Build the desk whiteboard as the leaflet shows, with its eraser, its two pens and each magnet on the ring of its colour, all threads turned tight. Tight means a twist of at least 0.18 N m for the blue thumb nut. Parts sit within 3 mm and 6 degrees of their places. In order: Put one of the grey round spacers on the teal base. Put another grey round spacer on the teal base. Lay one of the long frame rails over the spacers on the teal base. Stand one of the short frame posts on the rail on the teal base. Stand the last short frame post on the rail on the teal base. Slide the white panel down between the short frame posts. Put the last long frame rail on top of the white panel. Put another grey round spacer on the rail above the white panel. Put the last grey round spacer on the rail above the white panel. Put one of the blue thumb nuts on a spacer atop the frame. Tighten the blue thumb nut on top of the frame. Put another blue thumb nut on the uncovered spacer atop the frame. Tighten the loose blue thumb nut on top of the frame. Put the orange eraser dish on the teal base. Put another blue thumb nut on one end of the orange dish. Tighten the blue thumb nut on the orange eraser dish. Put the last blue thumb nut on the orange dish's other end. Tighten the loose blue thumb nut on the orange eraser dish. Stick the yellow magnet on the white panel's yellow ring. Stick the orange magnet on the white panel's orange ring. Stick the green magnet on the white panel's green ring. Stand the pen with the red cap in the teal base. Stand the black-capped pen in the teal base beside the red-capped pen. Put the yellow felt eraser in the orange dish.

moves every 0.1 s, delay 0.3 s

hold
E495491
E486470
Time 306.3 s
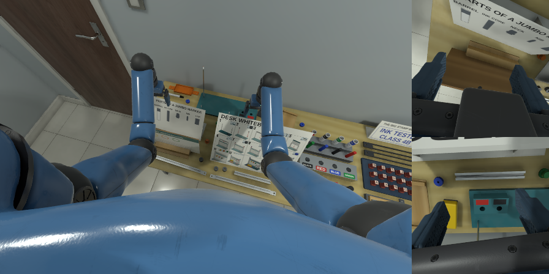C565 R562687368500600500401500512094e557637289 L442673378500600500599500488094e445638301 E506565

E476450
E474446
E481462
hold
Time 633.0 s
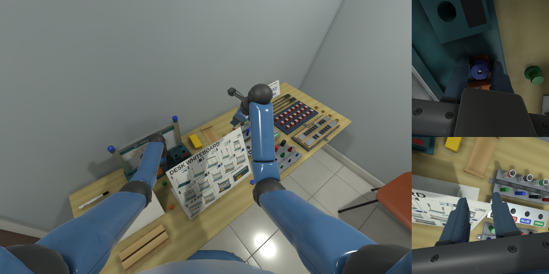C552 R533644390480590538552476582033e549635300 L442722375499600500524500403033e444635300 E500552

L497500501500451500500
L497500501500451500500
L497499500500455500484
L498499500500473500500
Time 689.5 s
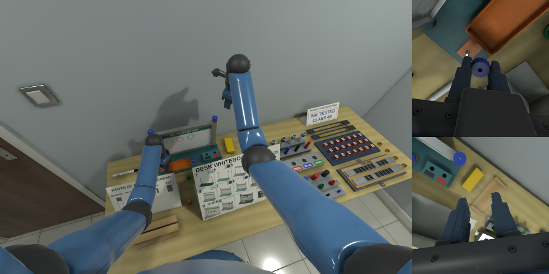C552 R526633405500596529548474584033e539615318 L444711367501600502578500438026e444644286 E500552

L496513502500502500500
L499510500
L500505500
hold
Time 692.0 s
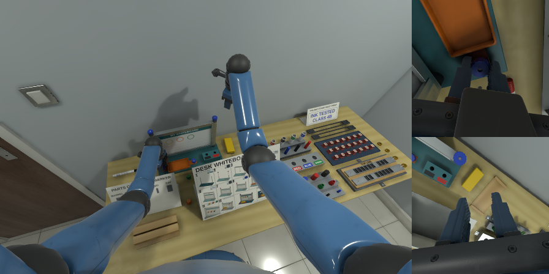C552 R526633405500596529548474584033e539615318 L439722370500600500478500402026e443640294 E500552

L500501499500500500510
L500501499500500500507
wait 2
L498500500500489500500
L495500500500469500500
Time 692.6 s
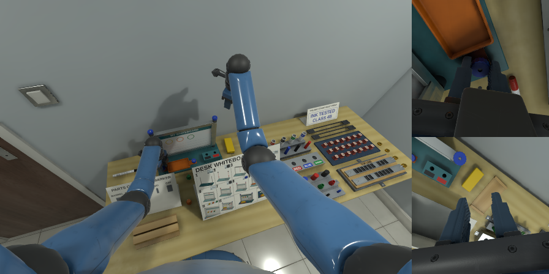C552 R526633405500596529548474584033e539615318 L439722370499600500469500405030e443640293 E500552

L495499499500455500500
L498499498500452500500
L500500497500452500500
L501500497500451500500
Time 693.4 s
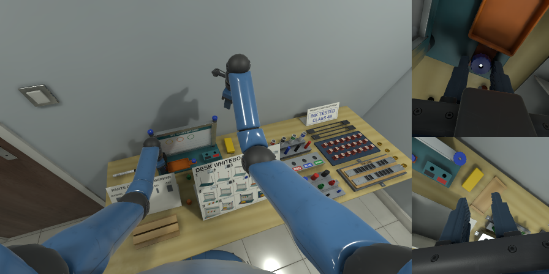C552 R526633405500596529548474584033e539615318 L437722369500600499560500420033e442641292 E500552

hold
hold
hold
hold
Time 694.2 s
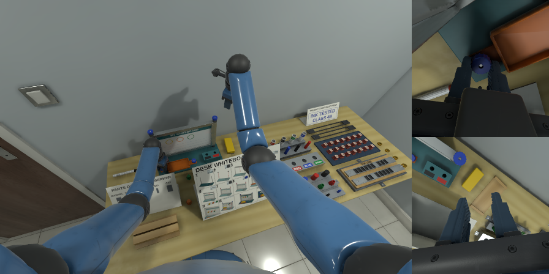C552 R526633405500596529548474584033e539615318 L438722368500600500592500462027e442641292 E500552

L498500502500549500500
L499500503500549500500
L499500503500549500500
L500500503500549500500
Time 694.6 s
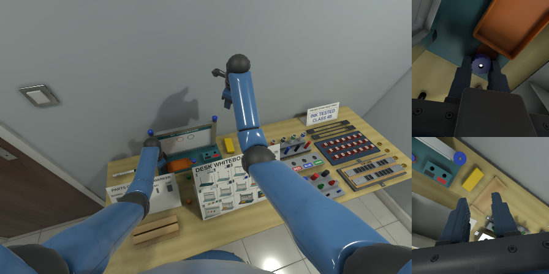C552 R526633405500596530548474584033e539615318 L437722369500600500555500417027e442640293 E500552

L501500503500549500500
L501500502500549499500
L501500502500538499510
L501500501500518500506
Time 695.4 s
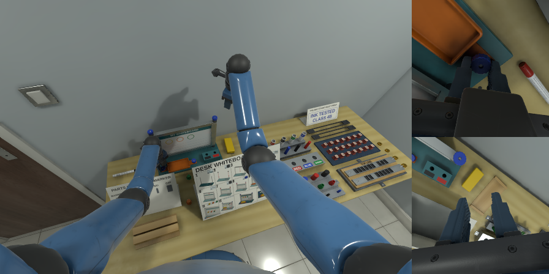C552 R526633405500596529548474584033e539615318 L437722371500600500436500423027e442639295 E500552

L500499500500489500500
L499499498500469500500
L498499497500455500500
L499500496500452500500
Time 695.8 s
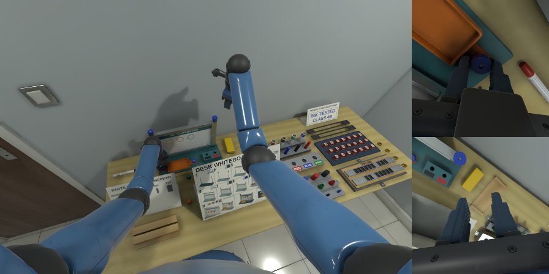C552 R526633405500596529548474584033e539615318 L438722371500600500436500423033e442639295 E500552

L500500496500452500500
L501500497500451500500
L501500497500451500500
L502500497500451500500
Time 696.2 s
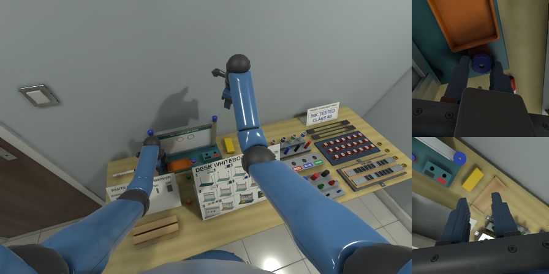C552 R526633405500596529548474584033e539615318 L437722370500600500490500401033e442640294 E500552

L502499498500451500500
L502499498500451500500
L502500498500462500485
L501500499500482500500
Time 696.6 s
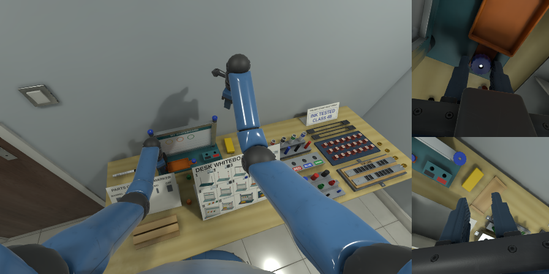C552 R526633405500596529548474584033e539615318 L438722369500600500560500420033e442641292 E500552

hold
hold
hold
hold
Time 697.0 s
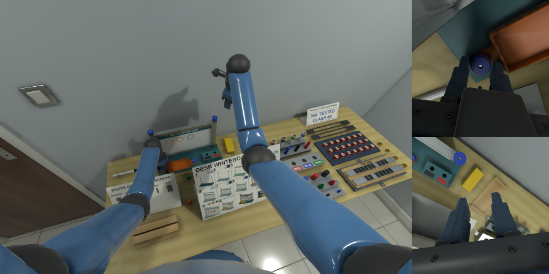C552 R526633405500596529548474584033e539615318 L438722368500600500592500461033e442641291 E500552

L499500500500511500500
L498500501500531500500
L498500501500545500500
L498500502500548500500
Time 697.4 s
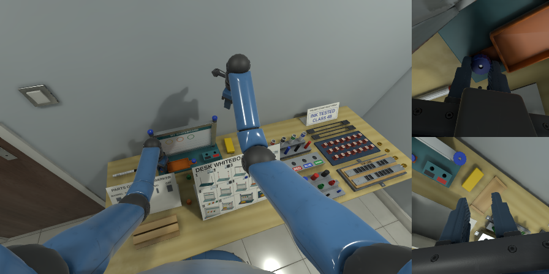C552 R526633405500596529548474584033e539615318 L438722368500600500592500461027e442641291 E500552

L498500502500549500500
L498500503500549500500
L499500503500549500500
L499500503500549500500
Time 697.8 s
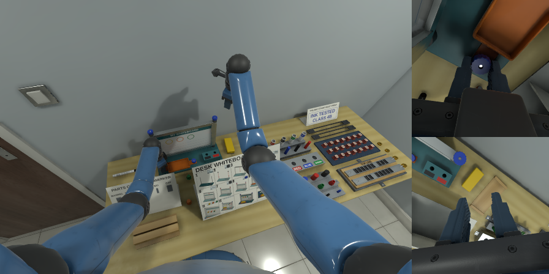C552 R526633405500596529548474584033e539615318 L438722369500600500555500417027e442641292 E500552

L500500503500549500500
L501500503500549500500
L501500503500538500510
L500500501500518500506
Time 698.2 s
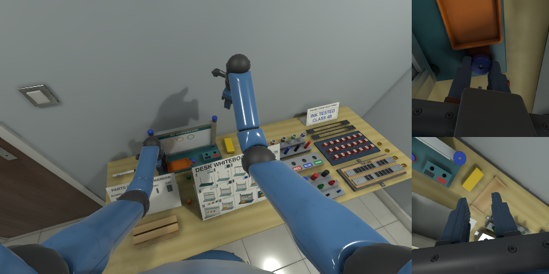C552 R526633405500596530548474584033e539615318 L437722370500600500484500401027e442640294 E500552

hold
hold
L500499500500488500500
L499499499500469500500
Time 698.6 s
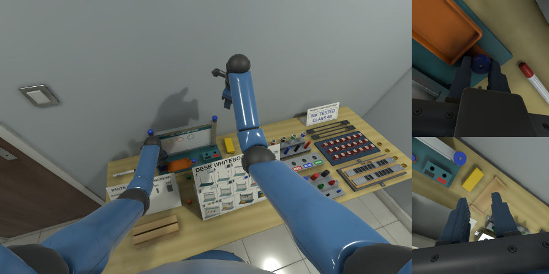C552 R526633405500596530548474584033e539615318 L438722371500600500436500423032e442639295 E500552

L499500497500456500500
L500500496500451500500
L500500496500451500500
L500500497500451500500
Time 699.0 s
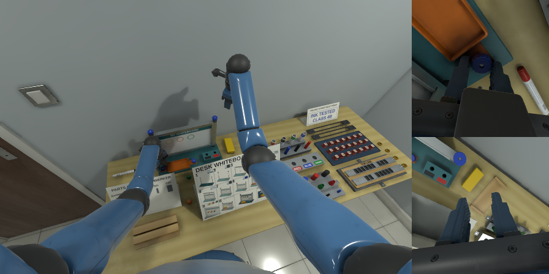C552 R526633405500596529548474584033e539614318 L437722371500600500454500411033e442639295 E500552

L501499497499451500500
L502499497499451500500
L502500498500451500500
L502500498500451501500
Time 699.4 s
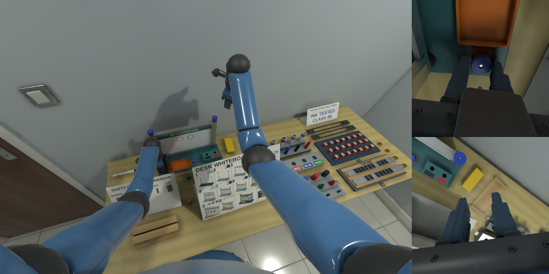C552 R526633405500596529548474584033e539615318 L437722370500600500517500402033e442640293 E500552

L502499498500462500485
L501499499500482500500
hold
hold
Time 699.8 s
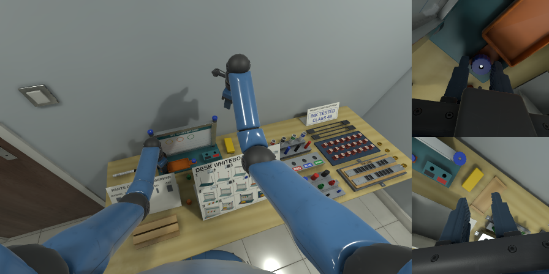C552 R526633405500596529548474584033e539615318 L438722369500600500585500447033e442641292 E500552

L499500500500511500500
L498500501500531500500
L498500502500545500500
L498500502500549500500
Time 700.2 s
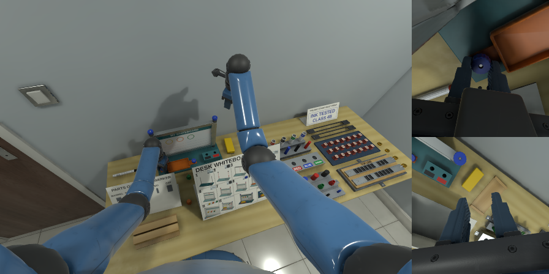C552 R526633405500596529548474584033e539615318 L438722368500600500592500462026e442641292 E500552

L498500503500549500500
L499500503500549500500
L499500503500549500500
L500500503500549500500
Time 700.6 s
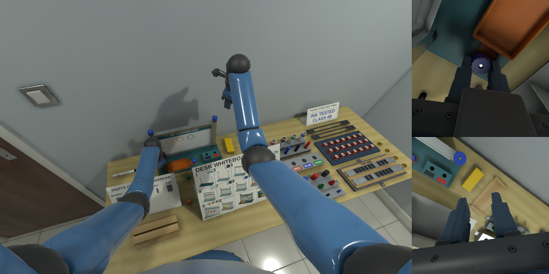C552 R526633405500596530548474584033e539615318 L438722369500600500555500417026e442640293 E500552

L500500503500549500500
L501500503500549500500
L501500502500537500500
L500500501500518500500
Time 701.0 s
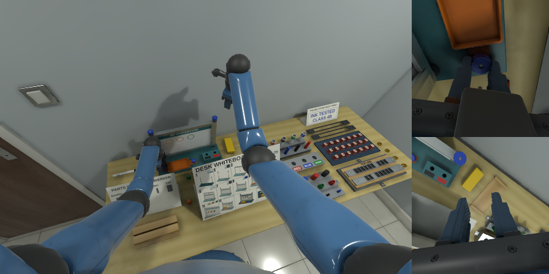C552 R526633405500596529548474584033e539615318 L437722370500600500484500401026e442640294 E500552

L500500501
hold
hold
L500500500500499500510
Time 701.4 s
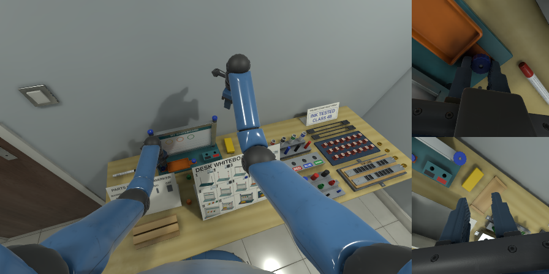C552 R526633405500596529548474584033e539615318 L438722371500600500436500423026e442639295 E500552

L500500500500500500507
hold
hold
hold
hold
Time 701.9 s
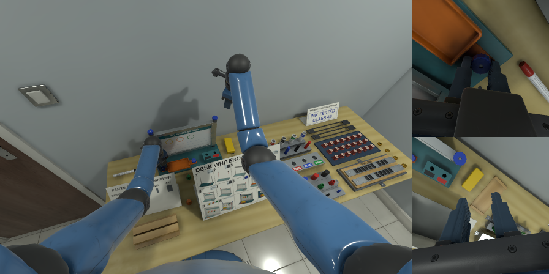C552 R526633405500596529548474584033e539615318 L438722371499600500436500423026e442639295 E500552

L500499500500488500500
L499499498500469500500
L499500497500456500500
L499500496500451500500
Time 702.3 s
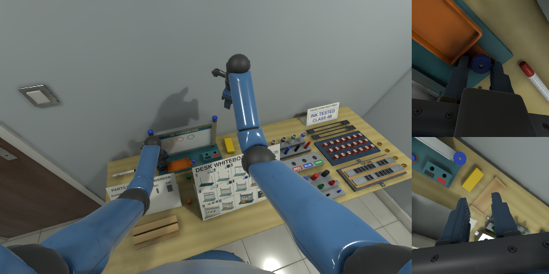C552 R526633405500596529548474584033e539615318 L438722371500600500436500423033e442639295 E500552

L499500497500451500500
L500500497500451500500
L501500497500451500500
L502500497500451500500
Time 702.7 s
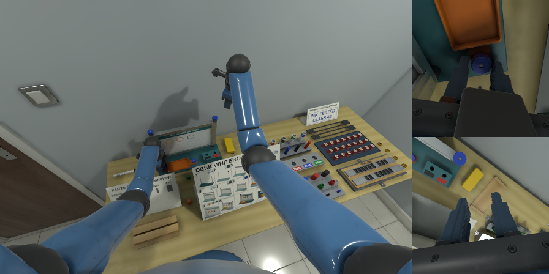C552 R526633405500596529548474584033e539615318 L437722370500600500499500400033e442640294 E500552

L503499497500451500500
L503499498500451500500
L502500499500462500484
L500500499500482500500
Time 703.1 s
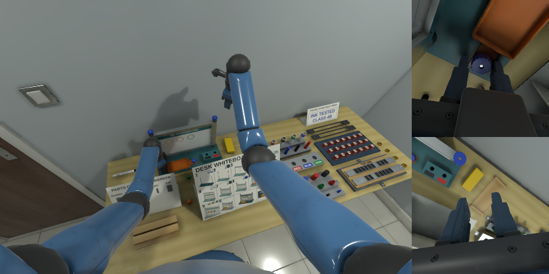C552 R526633405500596529548474584033e539615318 L438722369500600500567500426033e442641292 E500552

L500500499
hold
hold
hold
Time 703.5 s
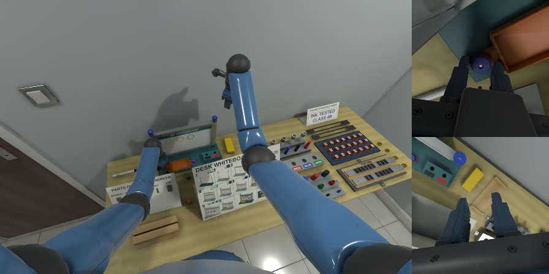C552 R526633405500596529548474584033e539615318 L438722368500600500592500462033e442641292 E500552

L499500500500511500500
L498500501500531500500
L498500501500545500500
L498500502500549500500
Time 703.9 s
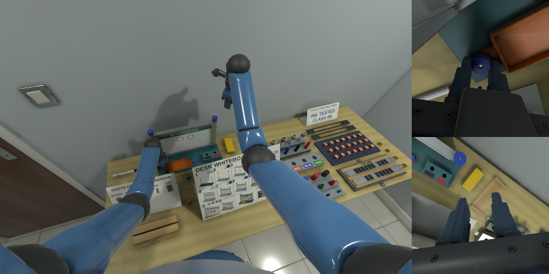C552 R526633405500596529548474584033e539615318 L438722368500600500592500460027e442641292 E500552

L498500502500549500500
L499500503500549500500
L499500503500549500500
L500500503500549500500
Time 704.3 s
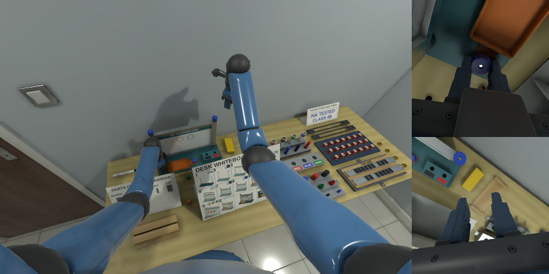C552 R526633405500596529548474584033e539615318 L438722369500600500547500412027e442641292 E500552

L500500503500549500500
L501500503500549500500
L501499503500538500510
L500499502500518500506
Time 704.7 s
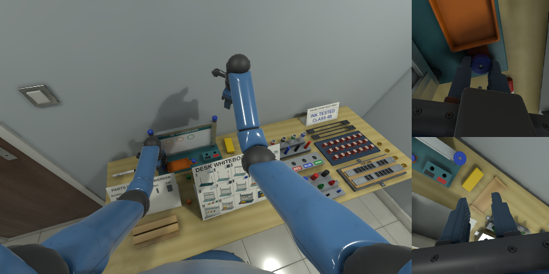C552 R526633405500596529548474584033e539615318 L437722370500600500475500403027e442640294 E500552

L500499501
hold
hold
hold
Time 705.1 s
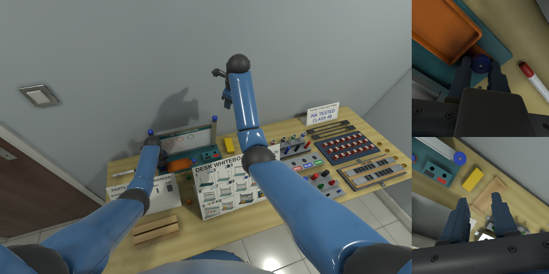C552 R526633405500596529548474584033e539615318 L438722371500600500436500423027e442639295 E500552

L500500499500489500500
L499500498500469500500
L499500497500456500500
L499500497500452500500
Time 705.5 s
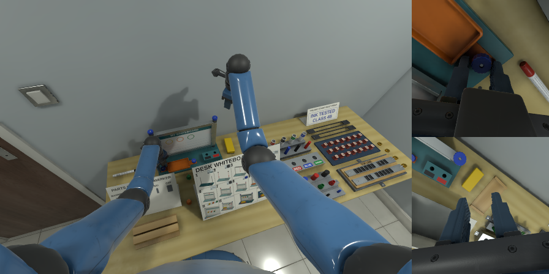C552 R526633405500596529548474584033e539615318 L438722371500600500438500422033e442639295 E500552

L500500496500451500500
L500500496500451500500
L501499497500451500500
L502499498500451500500
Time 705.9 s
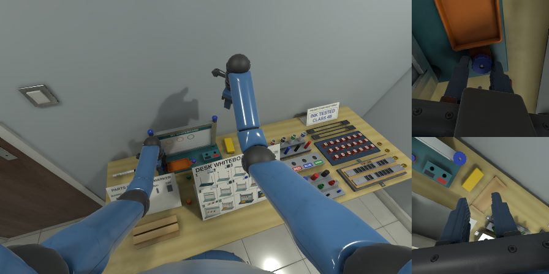C552 R526633405500596529548474584033e539615318 L437722370500600500499500400033e442640294 E500552

L502500498500451500500
L502500498500451500500
L502499498500462500485
L501500499500482500500
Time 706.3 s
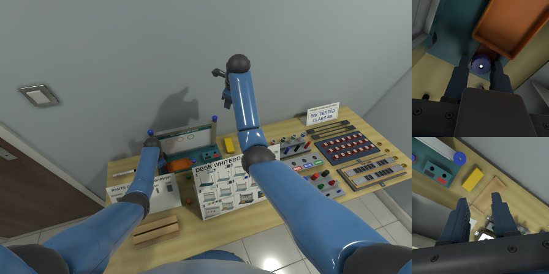C552 R526633405500596529548474584033e539615318 L438722369500600500560500420033e442641292 E500552

L500500499
hold
hold
hold
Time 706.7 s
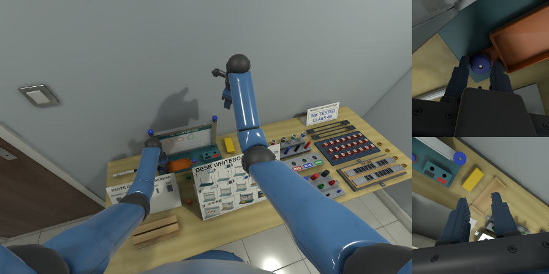C552 R526633405500596529548474584033e539615318 L438722368500600500592500461033e442641292 E500552

L499499500500511500500
L498499501500531500500
L498499501500544500500
L498499502500548500500
L498499502499549500500
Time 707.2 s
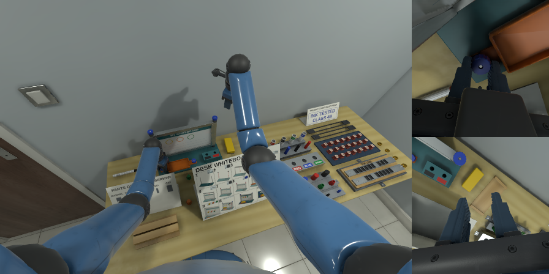C552 R526633405500596529548474584033e539615318 L438722368500600500589500455026e442641292 E500552

L499499503499549500500
L499499503500549500500
L499499503500549500500
L500499503499549500500
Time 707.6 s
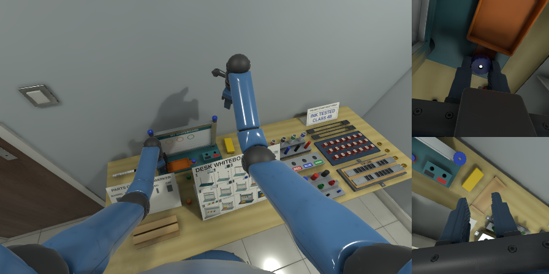C552 R526633405500596529548474584033e539615318 L438722369500600500539500408026e442640293 E500552

L501499503499549500500
L501499503500538500510
L500499502500518500507
hold
